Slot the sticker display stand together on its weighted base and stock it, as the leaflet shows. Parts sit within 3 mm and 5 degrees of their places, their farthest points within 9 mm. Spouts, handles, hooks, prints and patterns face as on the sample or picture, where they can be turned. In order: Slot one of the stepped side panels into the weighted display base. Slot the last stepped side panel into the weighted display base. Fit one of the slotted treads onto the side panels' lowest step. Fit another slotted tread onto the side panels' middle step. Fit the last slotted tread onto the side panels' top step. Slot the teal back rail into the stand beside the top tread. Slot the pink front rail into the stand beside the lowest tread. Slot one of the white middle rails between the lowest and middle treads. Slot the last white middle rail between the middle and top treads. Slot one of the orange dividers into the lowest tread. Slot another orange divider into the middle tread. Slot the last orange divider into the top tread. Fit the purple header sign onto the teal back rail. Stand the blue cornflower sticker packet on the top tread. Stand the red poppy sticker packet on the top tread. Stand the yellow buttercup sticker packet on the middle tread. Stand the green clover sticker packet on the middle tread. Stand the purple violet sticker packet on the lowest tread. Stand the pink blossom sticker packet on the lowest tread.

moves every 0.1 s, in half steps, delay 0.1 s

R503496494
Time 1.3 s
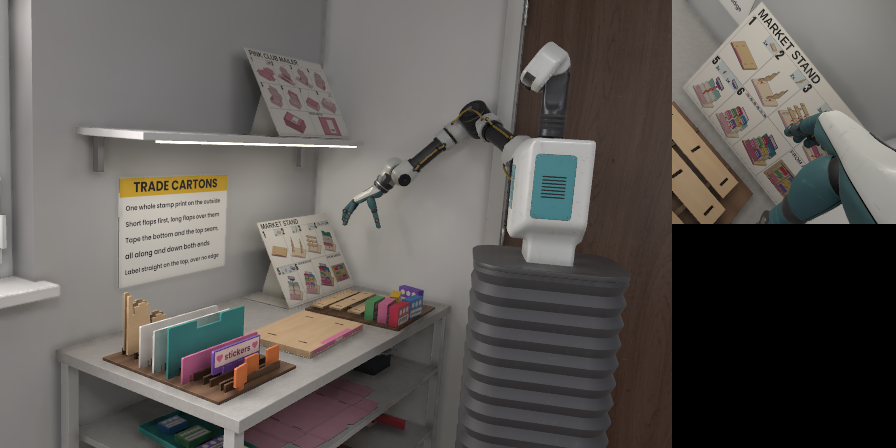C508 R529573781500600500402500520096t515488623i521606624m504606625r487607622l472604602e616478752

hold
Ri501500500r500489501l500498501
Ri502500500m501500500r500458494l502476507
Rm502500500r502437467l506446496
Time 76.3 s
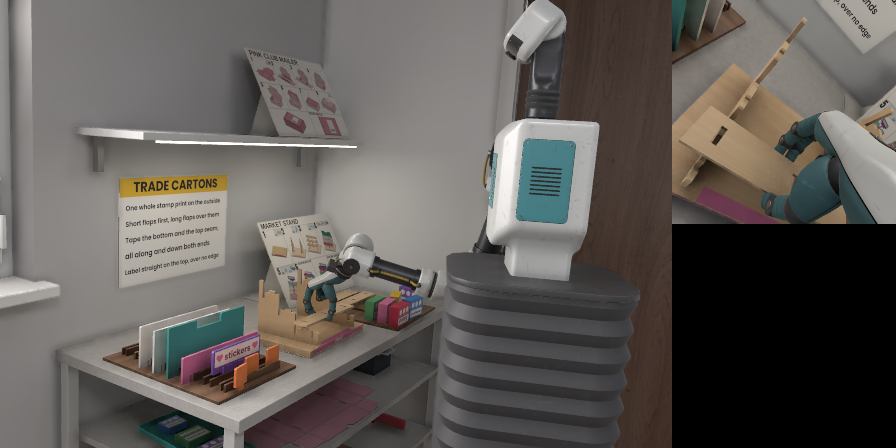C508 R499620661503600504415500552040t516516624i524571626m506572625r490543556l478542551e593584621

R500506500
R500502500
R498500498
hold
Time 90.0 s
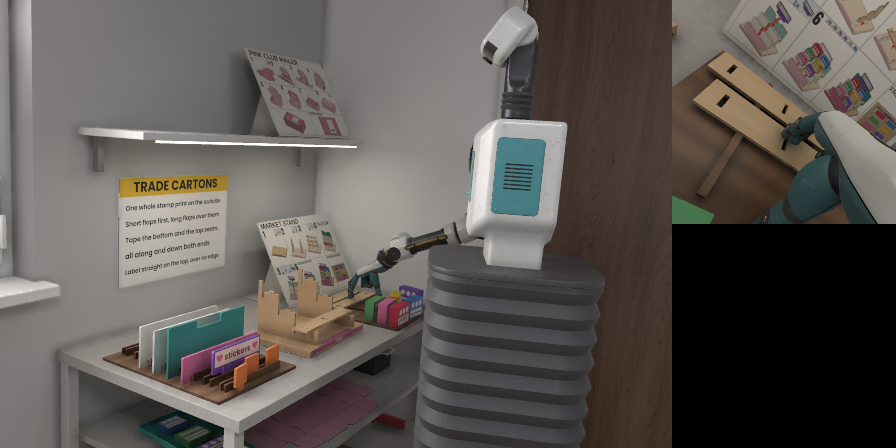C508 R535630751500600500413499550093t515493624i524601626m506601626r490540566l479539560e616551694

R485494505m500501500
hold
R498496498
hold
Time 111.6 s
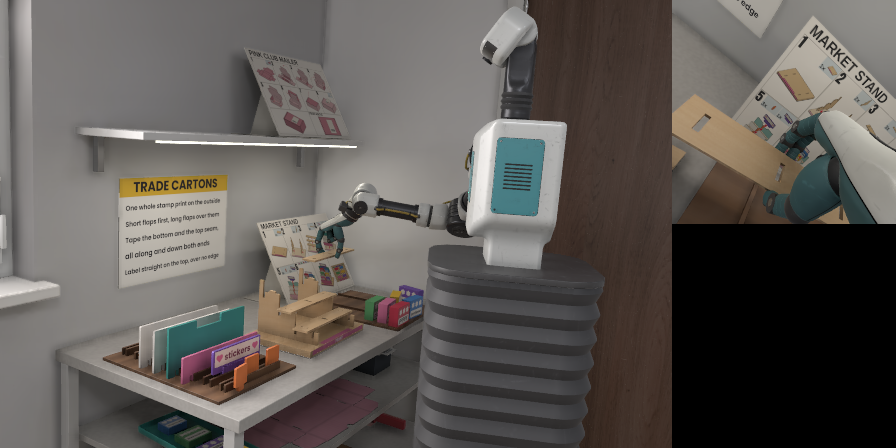C508 R502591736499600501414499550040t515518624i524574626m506574625r490543556l478541551e599551696

R458474397
R456484395
R456494393
R456498393
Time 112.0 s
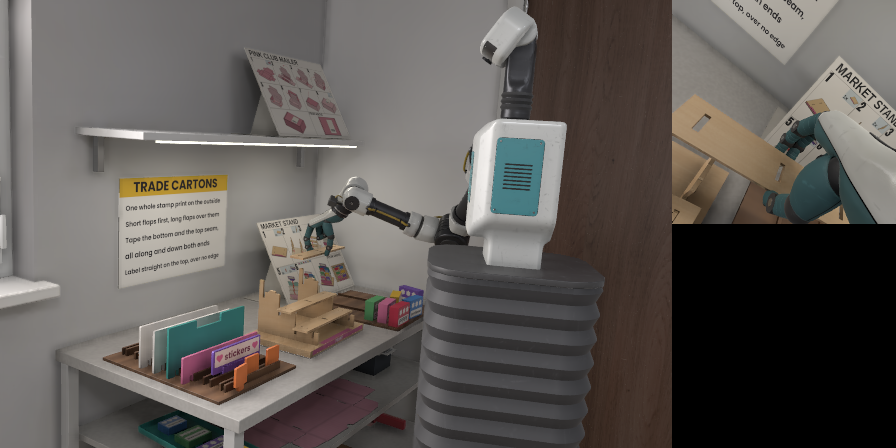C508 R493586715499600500413499550040t515518624i524574626m506574625r490543556l478541551e590563686

R456502393
R456504393
R460508397
R462516404500498500500
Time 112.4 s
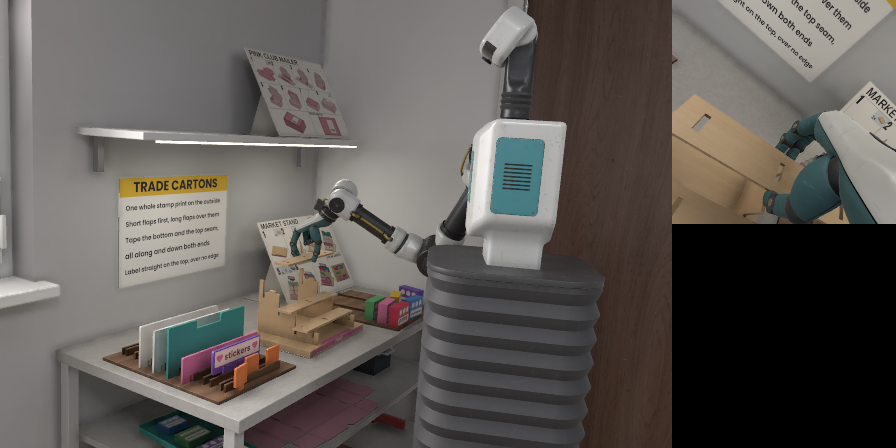C508 R484587693499600500413499550040t515518624i524574626m506574625r490543556l478541551e575575663

R473534426
R483550450
R492552474
R498540489
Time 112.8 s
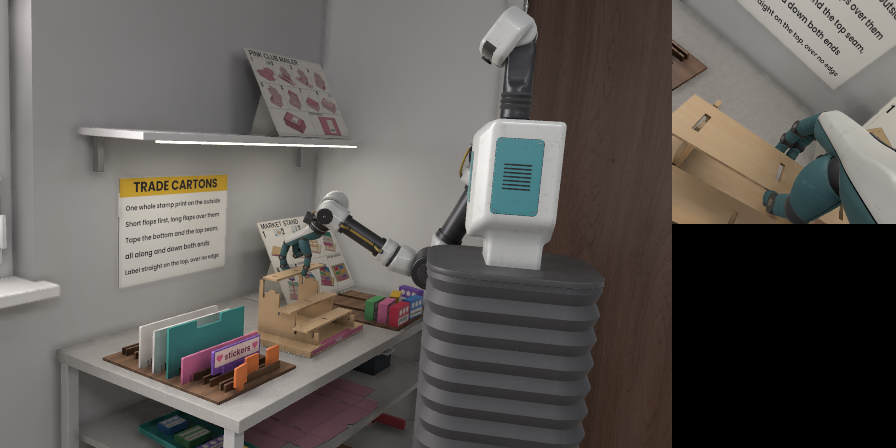C508 R479594680499600500413499549040t515518624i524574626m506574625r490543556l478541551e569579644

R501520496
hold
hold
hold
R498502502
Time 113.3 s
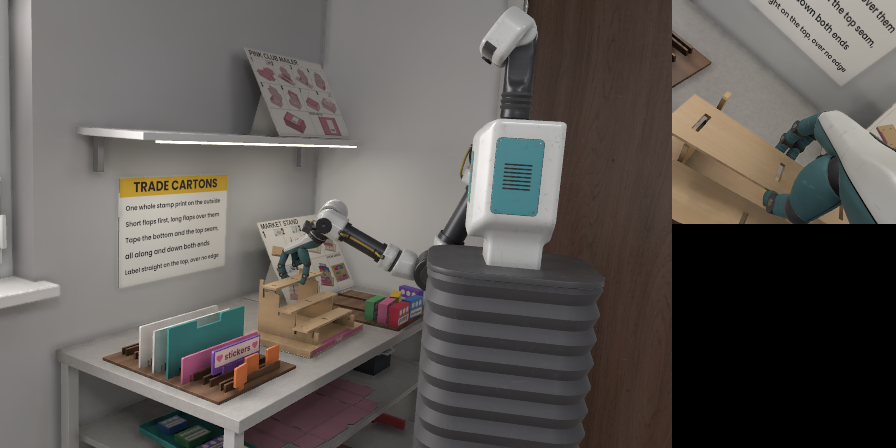C508 R479600679499600500413499549040t515518624i524574626m506574625r490543556l478541551e570580642

R497510504502500502500
R497510504
R500506500
R500502498
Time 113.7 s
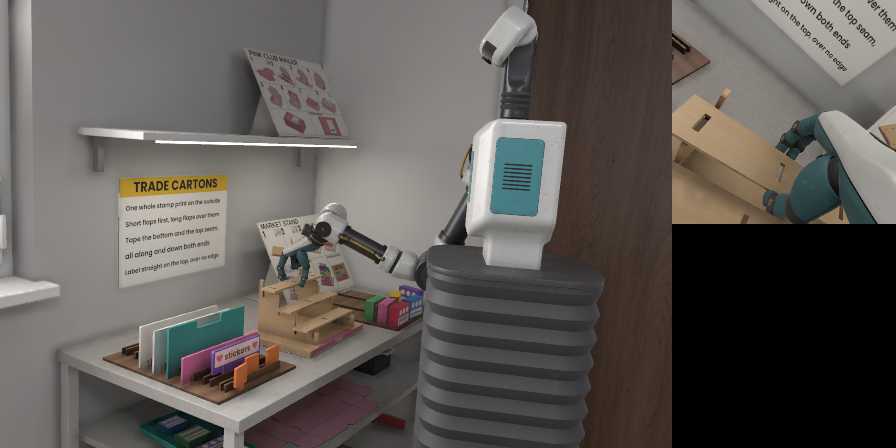C508 R478602680498600501413498549040t515518624i524574626m506574625r490543556l478541551e571581642

hold
R501498496
R499498494
hold
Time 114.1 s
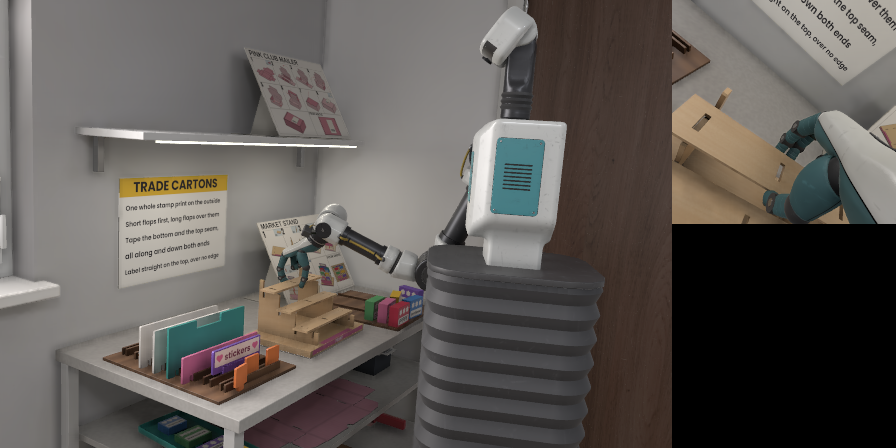C508 R478603679498600501413498549040t515518624i524574626m506574625r490543556l478541551e571581642

R499496496
R499498496
hold
hold
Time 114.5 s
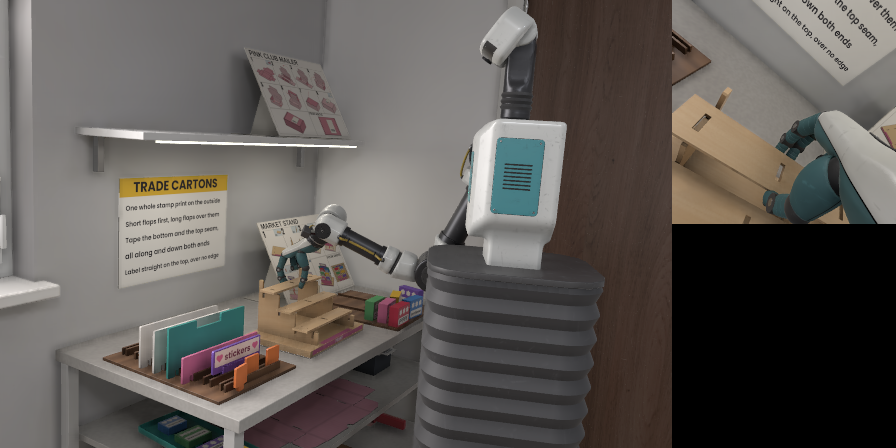C508 R478603679498600501413498549040t515518624i524574626m506574625r490543556l478541551e571581642

hold
R502502500t503523495i499488498m500489497
R502506500t503524495
R502510500
R502508500i499488497
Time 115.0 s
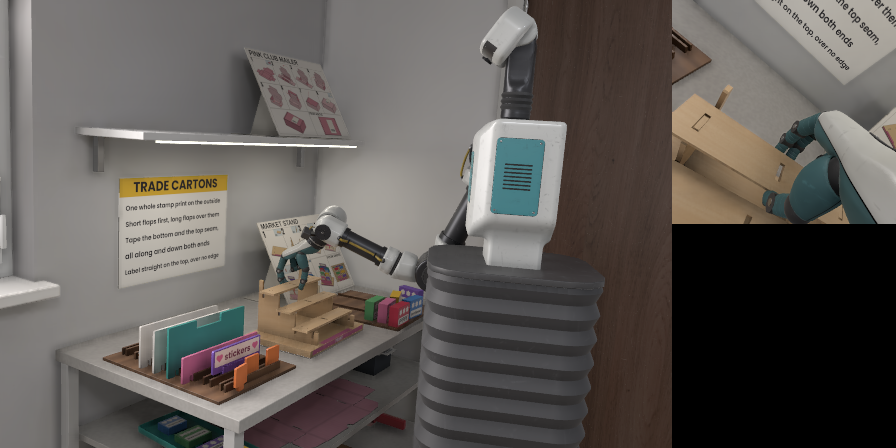C508 R478604679498600501413498549040t515518624i524574626m506574625r490543556l478541551e571581642

R502508498
hold
R502502498
R502498498
R500498498
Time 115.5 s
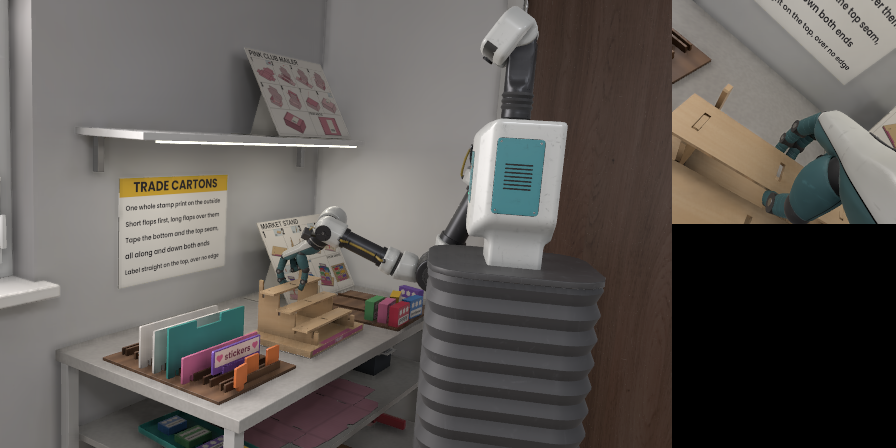C508 R478604679498600501413498549040t516518624i524574625m506574625r490543556l478541551e571581642

R500498498
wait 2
R502498498
hold
R502498500
Rt501518497i499491499m500492498
R502498498t500506499i500497499m500497499
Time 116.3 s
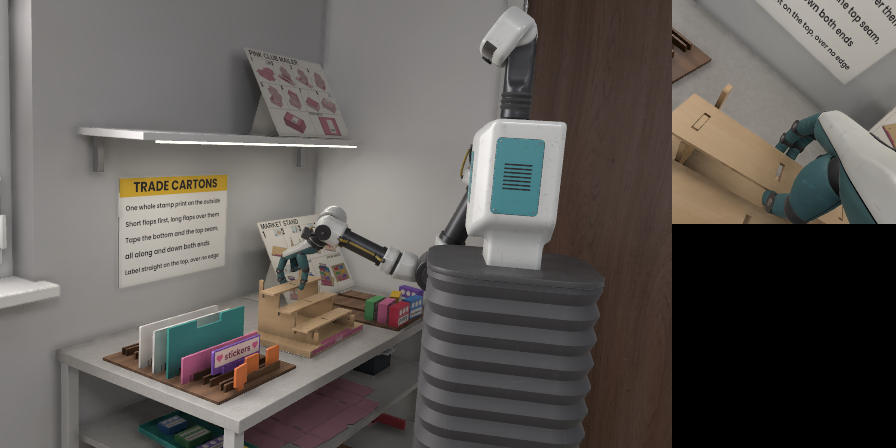C508 R478604679498600501413498549040t516518624i524574625m507574625r490543556l478541551e571581642

Rt500499500i500501500m500501500
Rt500497500i500503500m500503500
Rt500495500i500505500m500505500
Rt499494500i500506500m500506500r500500503l500499501
Rt499497500r500499504l501498505
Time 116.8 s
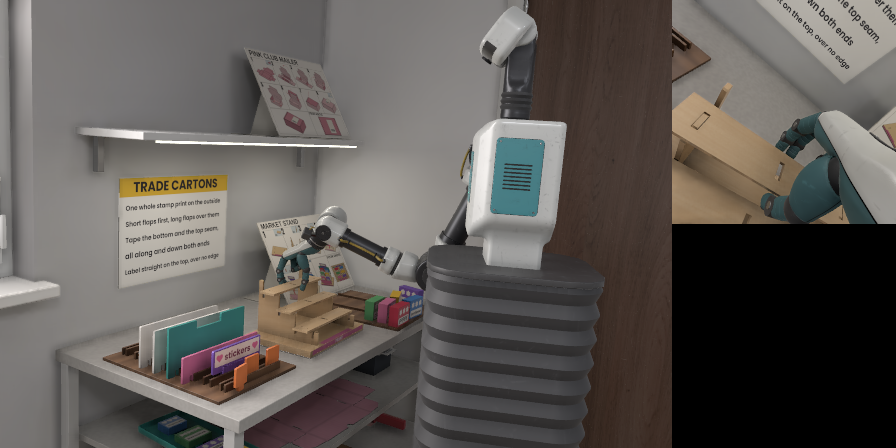C508 R478604680498600501413498549050t516514625i524579625m507579625r490543556l478541551e572581642

R500496498i499502500r500498507l500499504
Rr499499504l500499503
Rr499501503l500500502
Rr500500502
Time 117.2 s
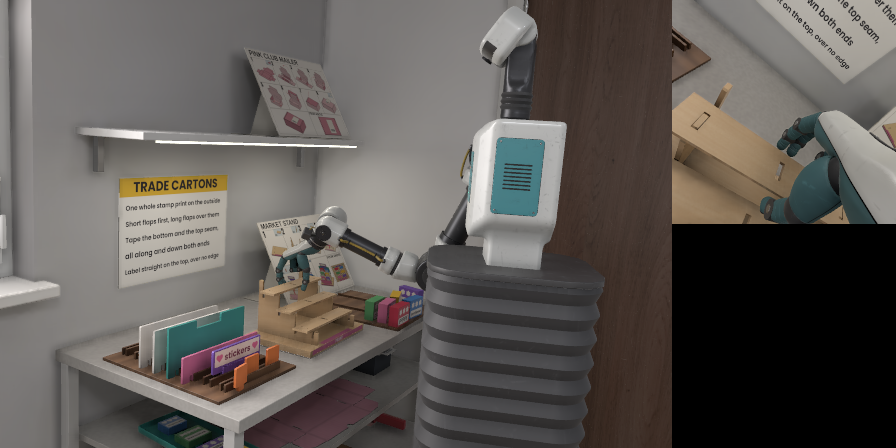C508 R478604680498600501413498549055t515512625i523582625m507582625r490541563l478539556e572581642

Rr500500502l501500502
hold
Rt500501500r500499501l500500502
Rr500499501l500500502
R500494498t500506500i500494500m499494500r500499501
R500482498t500512500i500488500m499488500
R500466498t500511500i500488500m500488500
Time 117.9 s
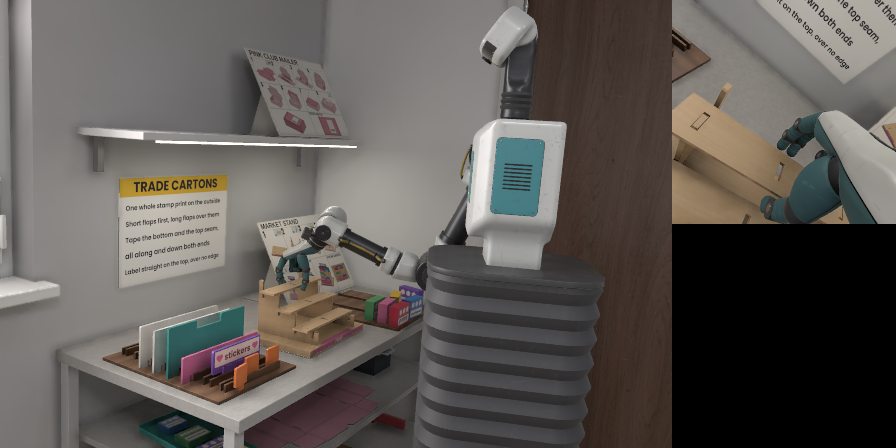C508 R478604680498600501413498549052t515513625i523580625m507580625r490540566l478539560e572581642

R498446498t500499500i500491500m500491500
R490434500500498500500t500509498i500498499m500498499r500500499l501500499
R466430510498492498500t501520496i499496499m500496498r500500497l501500497
R446436519498488498500t502528493i499493497m500494496
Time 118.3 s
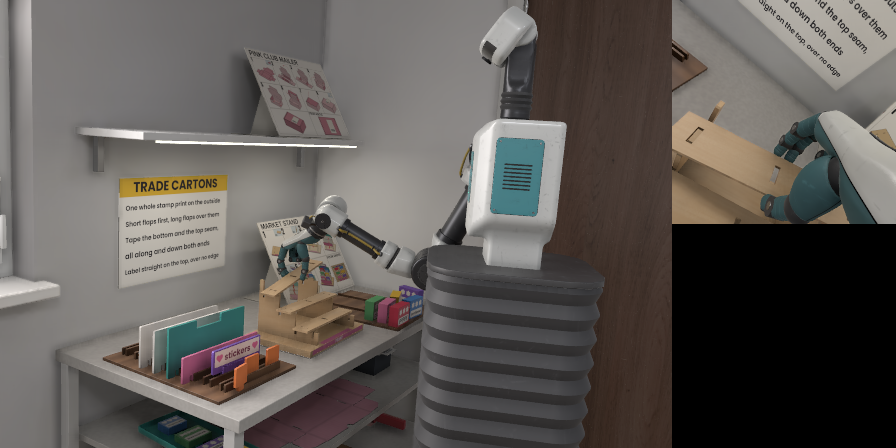C508 R477595680498600501413498549042t515514625i524571626m506572626r490540566l479539560e568579643

R450466515498490498500t502520495i499489498m500490497r500500497l501500497
R470496507t499494503i501498501m500498502r500500503l500500502
R490504500t498490505i501501502m500500503
Rt498493504i501499501m500499502
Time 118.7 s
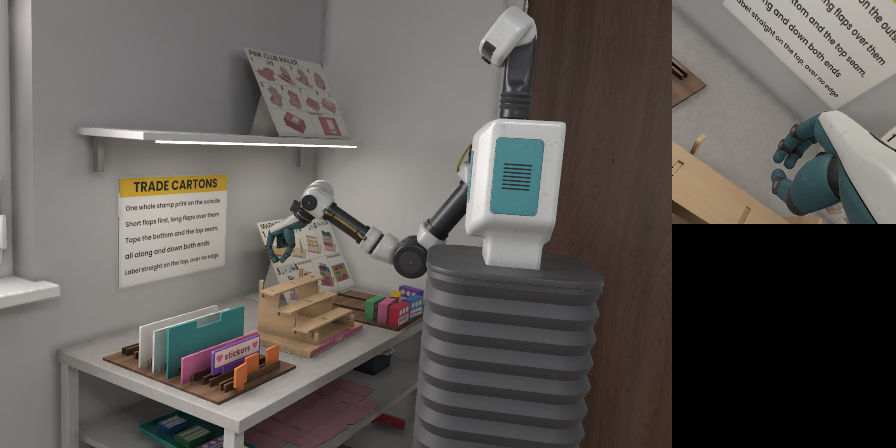C508 R468588683500600499410500543009t517539621i523562624m506563623r490540563l479539557e557573647

R503496496t500501500i500499500m500498500
Rt501512497i499494499m500493498r500501498l500500498
Rt500504499i500499500m500498499r500500499l500499500
R507498495502502500500t500498500i500502500m500502500l500500501
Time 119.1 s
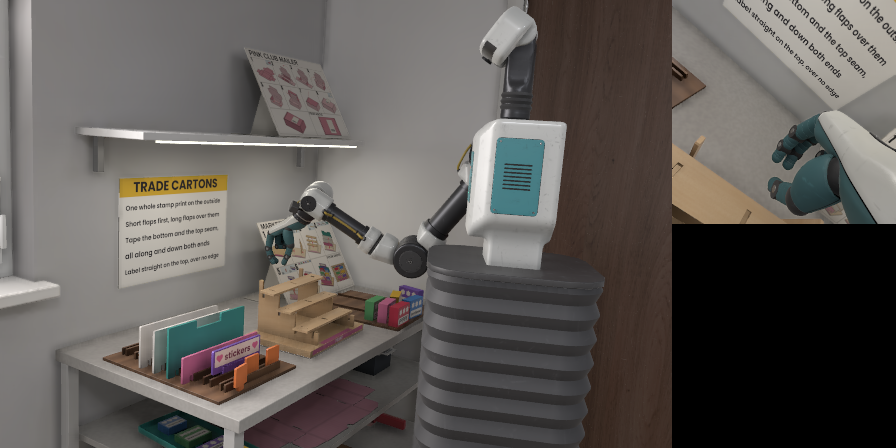C508 R467588683500600500410500543012t516535623i523562625m506562625r490540566l479539559e557573647

R520500491502504502500t499487502i501511501m500511501r500500501
R540506483504508503500t499479502i500517501m500518501
R560512474507512505500t500480501i500517500m500517500
R558518474507512505500
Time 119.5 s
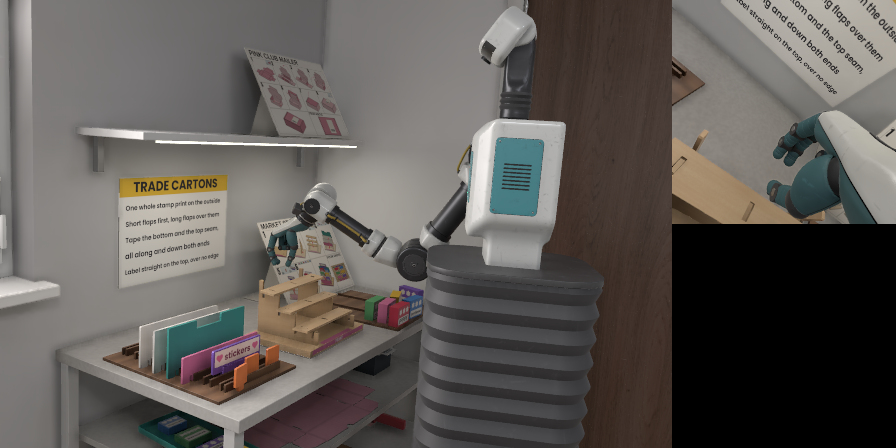C508 R471589682499600501411498546031t515525624i524571626m506571625r490540566l478539560e561575645

R536524482504508503500m500504500
R514518492502504500500
R503508496t500499500
hold
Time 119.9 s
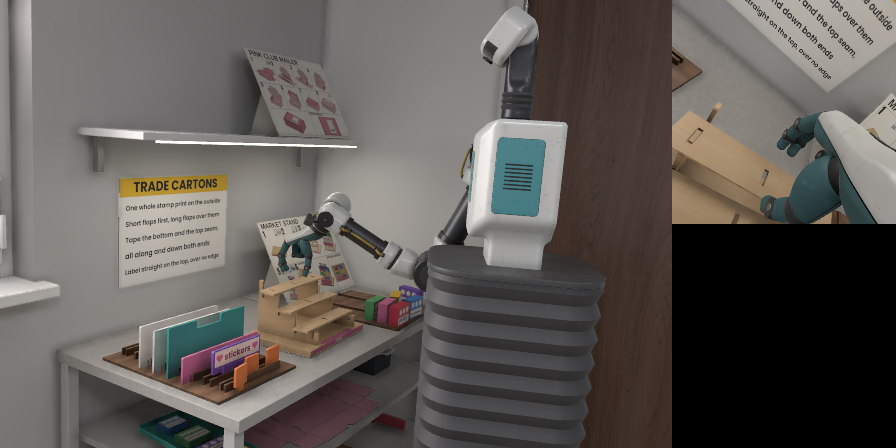C508 R479594678496600505414494551054t515513624i524582625m506582625r490540566l478539560e570581640

R500498498
hold
hold
hold
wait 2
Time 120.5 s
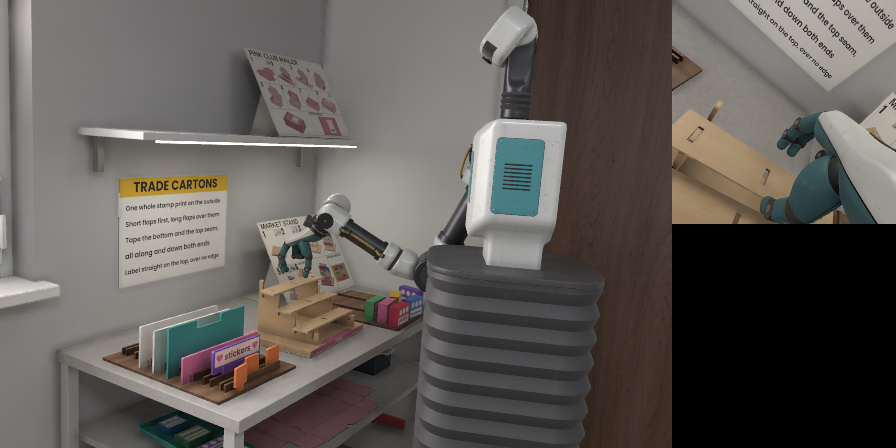C508 R479594678496600505414494551055t515512625i524582625m506582625r490540566l478539560e570581640

R500508498
R500520498
R500530498
R500534498
R498526500
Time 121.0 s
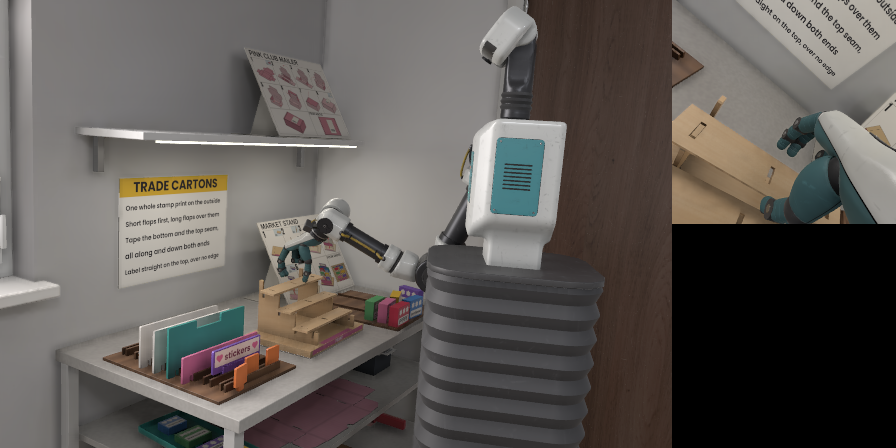C508 R479598678497600505414495551055t515512625i524582625m506582625r490540566l478539560e571581639

R500516500
R500506498
hold
hold
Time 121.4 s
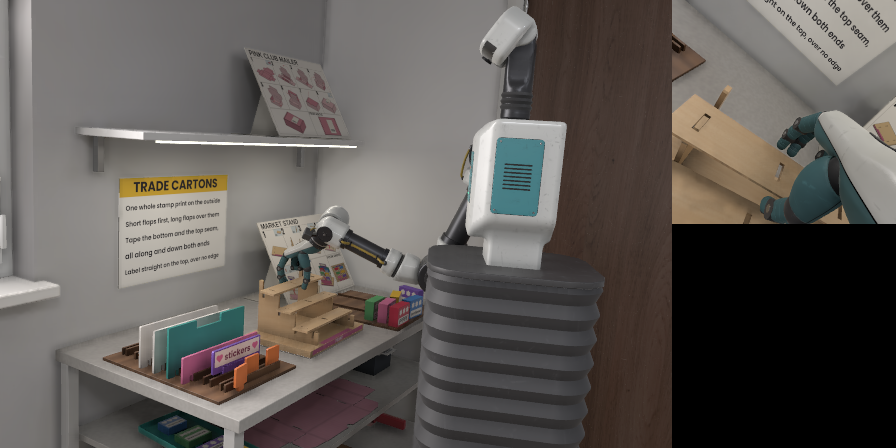C508 R479603679496600505414495551055t515512625i524582625m506582625r490540566l478539560e573582639

Rt500505500i500495500m500495500
hold
Rt500505500i500495500m500495500
Rt500504500i500495500m500495500
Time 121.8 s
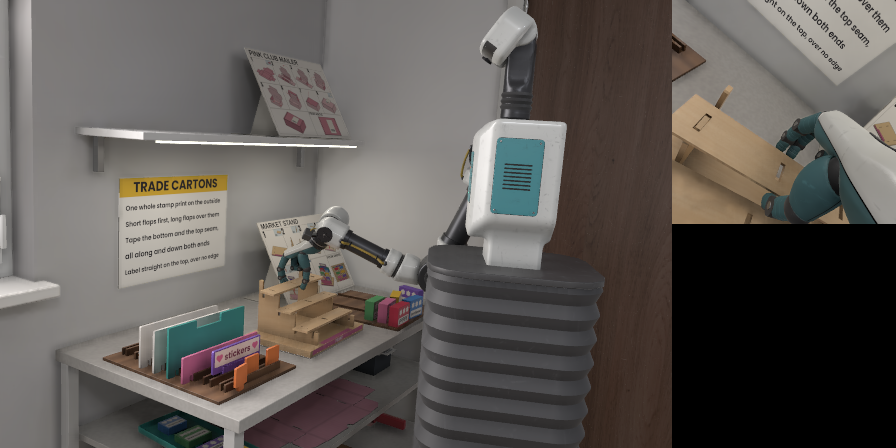C508 R479603679496600505414494551046t515516625i524578625m506577625r490540566l478539560e572582639

Rt500504500i500495500m500495500
Rt500500499i499500500m500499500
Rt500508499i500498500m500498499r500500499l501500499
Rt501517497i499494499m500494498r500500497l501500497
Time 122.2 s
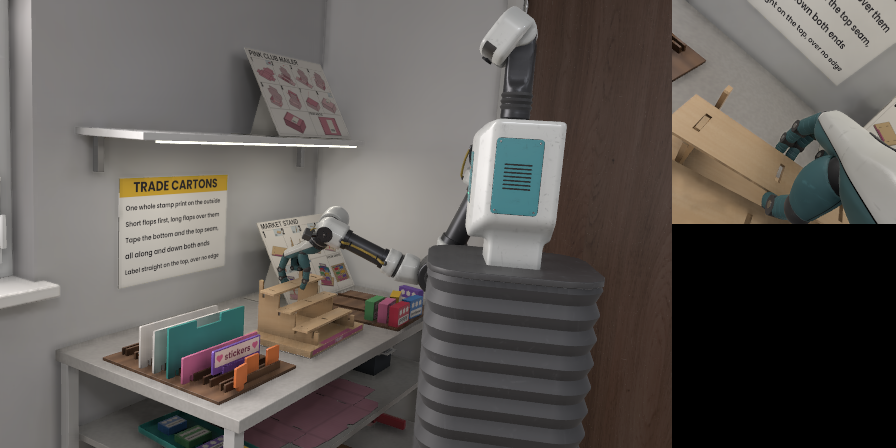C508 R479603679496600505414494551044t515516624i523575625m506575626r490540566l478539560e572582639

Rt501521496i499491498m500491497
Ri499490498r500500497l501500497
Rt501520496i499489498m499489497r500500497
Rl500500498
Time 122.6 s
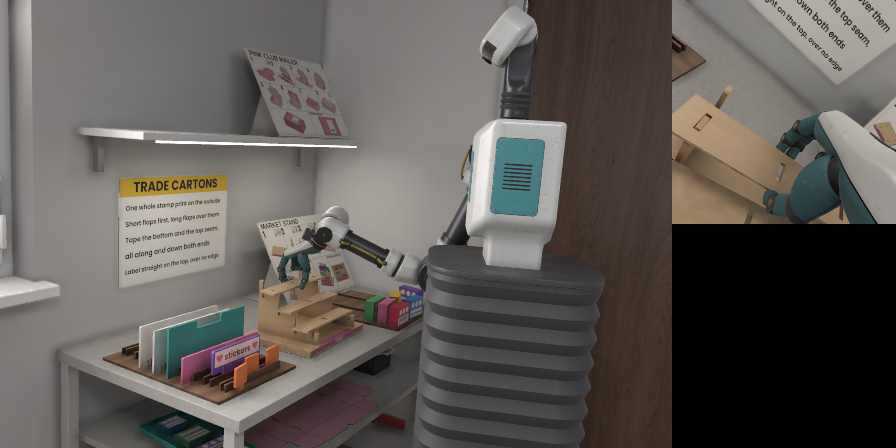C508 R479603679496600505414495551041t515519624i523575625m507575625r490540562l479539556e573582639

Rr500500497l500500498
hold
Rr500501497l500501498
hold
hold
Rr499501499l500501498
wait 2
R498498500499496496500r500501499
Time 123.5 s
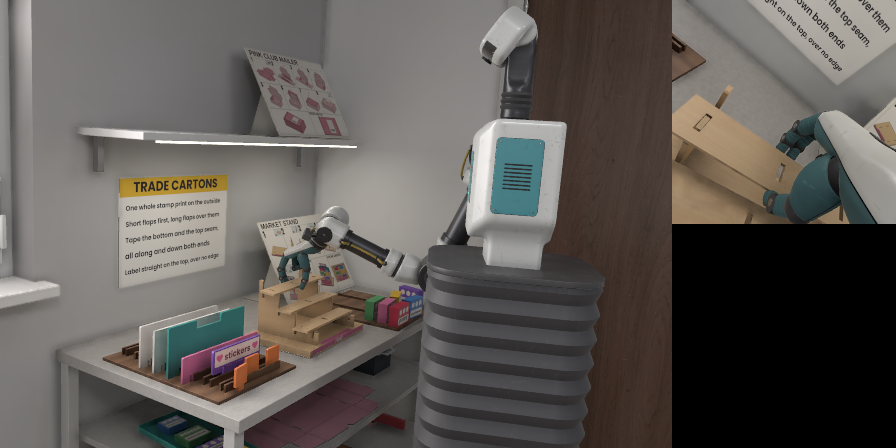C508 R479603679496600505414495551041t515518624i523574625m506574625r490541557l478541552e572582639

R494500501496494491500
R493500503497494493500
R496500501498496498500
R500498498498498502500
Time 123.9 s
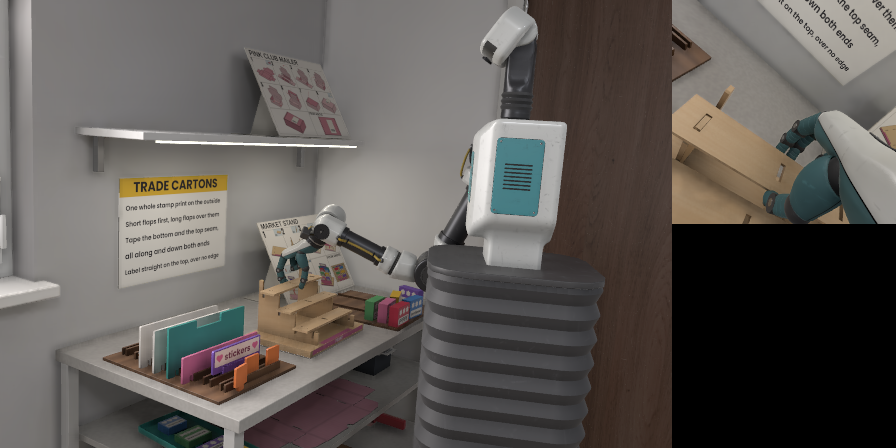C508 R478603679500600503413499549041t515518624i523574625m506574625r490542556l478541551e570581641

hold
R502498498498500502500
hold
R502498498
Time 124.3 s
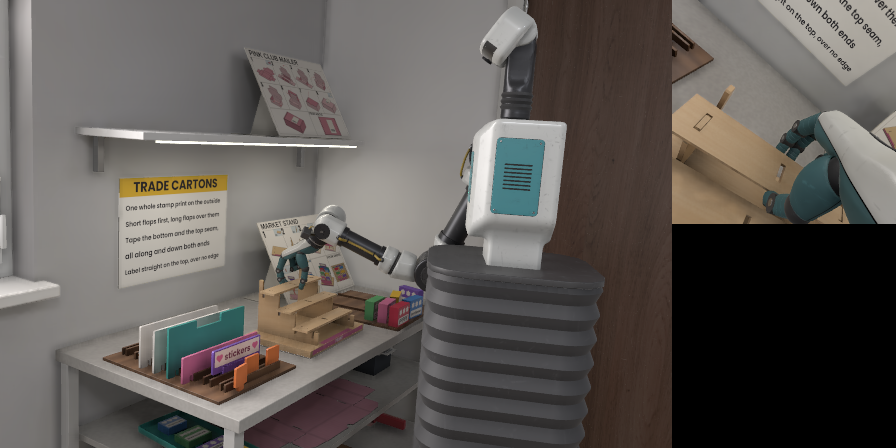C508 R478604679500600501412499548041t515518624i523574625m506574625r490542556l478541551e571581642

R502498498500502500500
hold
hold
R502504498t501523495
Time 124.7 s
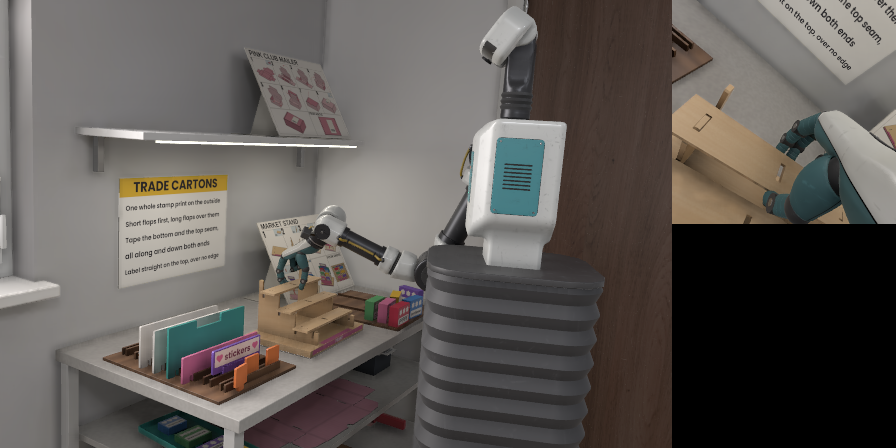C508 R478604679499600501413499548041t515518624i523574625m506574625r490542556l478541551e571581642

R502510498i500489498
Rt501524494
Rm500489497
R502504498
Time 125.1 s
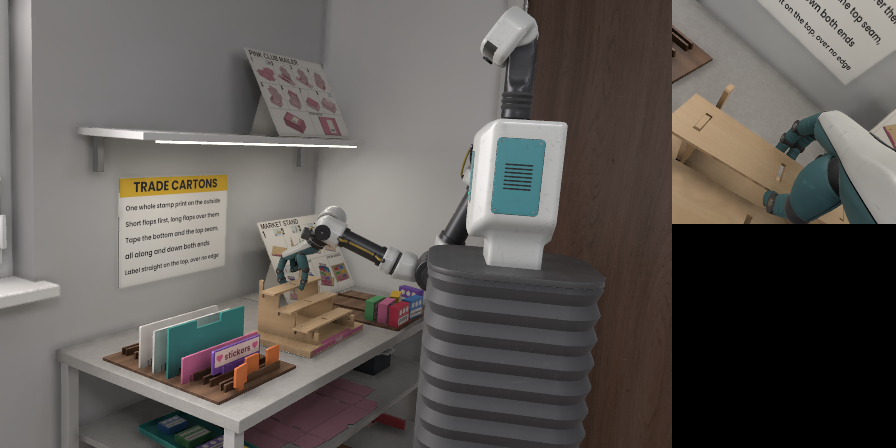C508 R478604679499600501413499548040t515519624i524574625m506574625r490542556l478541551e571581642

R502500498
R502498498
hold
hold
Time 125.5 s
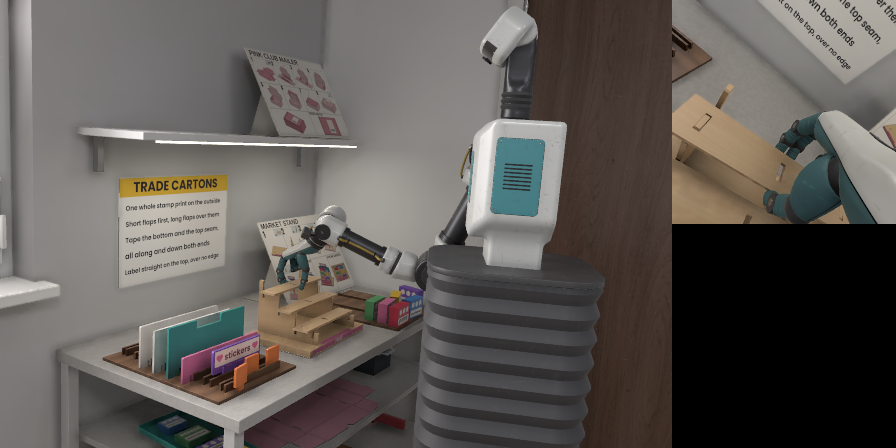C508 R478604679499600501413499549040t515519624i524574625m506574625r490542556l478541551e571581642

Rt501512498i499494499m500494499
Rt500499500i500499500m500499500
Rt500498500i500502500m500502500
Rt500496500i500504500m500504500
Rt500495500i500506500m500506500r500499502l500499501
Ri500505500m500505500r500497503l501497503
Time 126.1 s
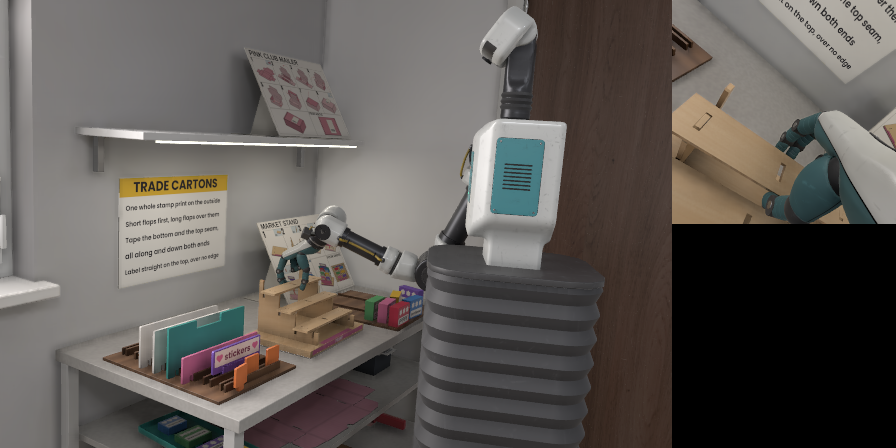C508 R478604679500600501413499549045t515516624i524576625m506576625r490542556l478541551e571581642

Rt500498500r500499506l501498505
Rr500499504
Rr500500503
Rr500500502l500500502
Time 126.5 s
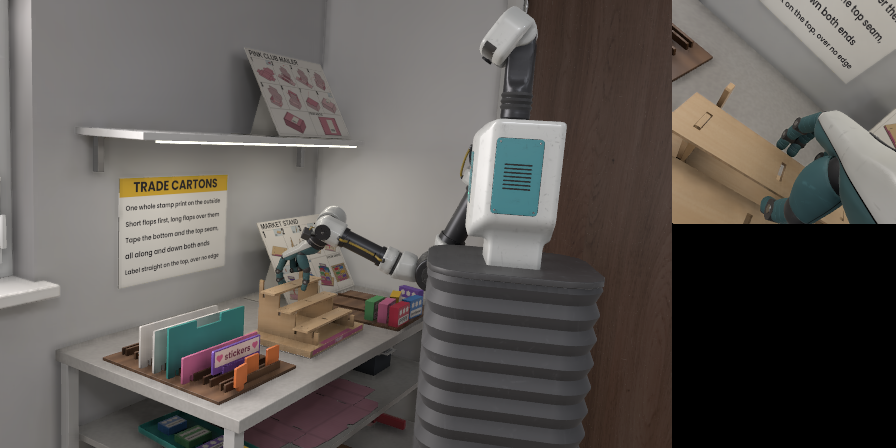C508 R478605679500600501413499548054t515512624i524581625m506581625r490540561l479539555e571581642

Rr500500502
Rr500500502l500500502
Rr500500502
Rr500500502l501500502
hold
R500490498
R500476498
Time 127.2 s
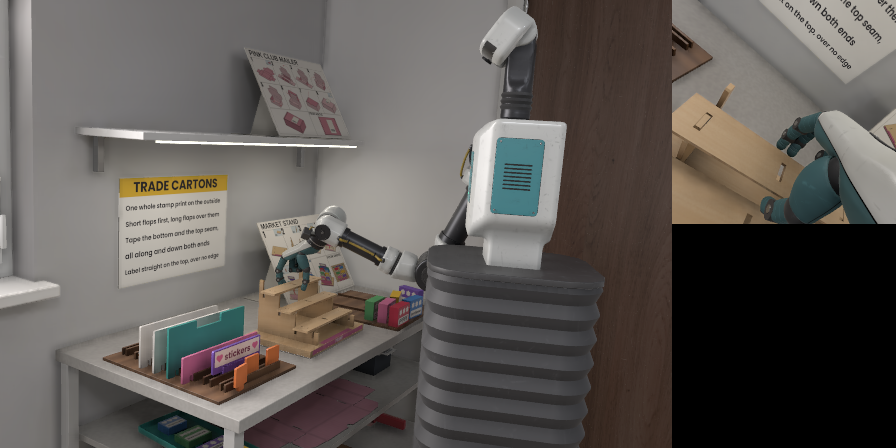C508 R478604679500600501413499548055t515512624i524582625m506582625r490540566l479539559e571581642

R498456498
R496438499
R479428506500496500500
R452432516500492500500
